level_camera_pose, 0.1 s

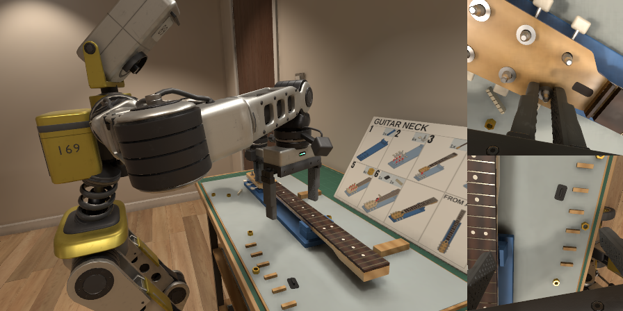R 103 239 495, 0 100 -1, -82 -1 -57, 110. L 70 332 902, 0 100 0, 53 1 -85, 15. Base. Camera 402, -2 26 97, 100 8 0
R526560374500600499418499443110 L518583476500600500553501415015 B500500500

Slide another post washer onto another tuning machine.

R526560374500600499418499443070 L518583476500600500553501415025
